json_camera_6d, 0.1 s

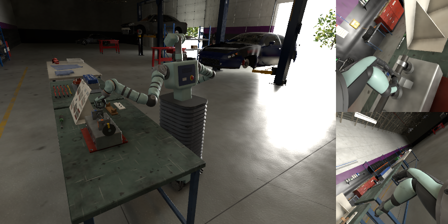R 45 -338 2161, -85 23 -47, -52 -42 74, 81, tips 13 -10 103, 18 89 104, 3 90 105. L -482 -22 1314, -2 92 38, 99 -4 16, 1, tips 15 -28 91, 16 -46 92, 5 -38 53. Base. Camera 666, 2 -92 -38
{"right": {"position": [0.045, -0.338, 2.161], "rotation": [0.027, -0.876, -0.481, -0.525, -0.422, 0.739], "gripper": 0.081, "thumb": [0.013, -0.010, 0.103], "index": [0.018, 0.089, 0.104], "middle": [0.003, 0.090, 0.105]}, "left": {"position": [-0.482, -0.022, 1.314], "rotation": [-0.166, -0.383, 0.909, 0.986, -0.042, 0.162], "gripper": 0.001, "thumb": [0.015, -0.028, 0.091], "index": [0.016, -0.046, 0.092], "middle": [0.005, -0.038, 0.053]}, "base": [0.000, 0.000, 0.000]}

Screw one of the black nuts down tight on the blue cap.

{"right": {"position": [0.045, -0.338, 2.161], "rotation": [0.027, -0.877, -0.480, -0.525, -0.421, 0.740], "gripper": 0.081, "thumb": [0.013, -0.010, 0.103], "index": [0.018, 0.089, 0.104], "middle": [0.003, 0.090, 0.105]}, "left": {"position": [-0.481, -0.022, 1.314], "rotation": [-0.166, -0.383, 0.909, 0.986, -0.043, 0.162], "gripper": 0.000, "thumb": [0.016, -0.034, 0.089], "index": [0.017, -0.041, 0.089], "middle": [0.005, -0.038, 0.053]}, "base": [0.000, 0.000, 0.000]}
